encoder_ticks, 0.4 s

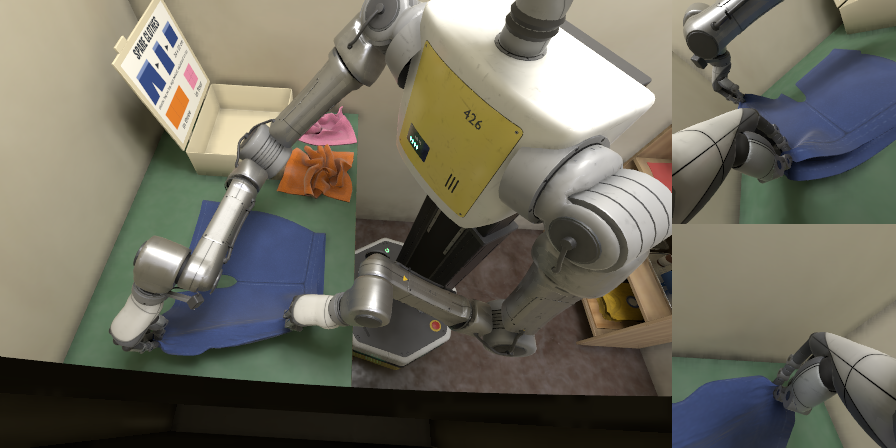R joints 43 16 -46 79 19 -61 32, 747 -23 899, 9 0 -100, 92 39 8, 0, tips 17 42 133, 23 56 135, 3 50 134, -11 50 131. L joints -7 13 -40 129 -2 -74 8, 425 73 861, 10 -1 -100, -84 54 -9, 0, tips 20 -55 130, 24 -70 135, 7 -68 134, -11 -67 132. Torso joints 822. Base. Camera 480 268 1654, -25 -43 -87, -89 45 3
2542,2228,1529,2943,2268,1353,2413,0,17,42,133,23,56,135,3,50,134,-11,50,131,1974,2195,1591,3518,2023,1202,2138,0,20,-55,130,24,-70,135,7,-68,134,-11,-67,132,822,0,0,2048

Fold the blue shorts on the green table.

2518,2279,1555,3061,2267,1290,2422,0,20,69,121,21,38,127,6,42,130,-11,52,132,1982,2197,1547,3549,1987,1183,2156,0,21,-73,120,23,-53,129,7,-64,132,-11,-67,132,821,0,0,2048
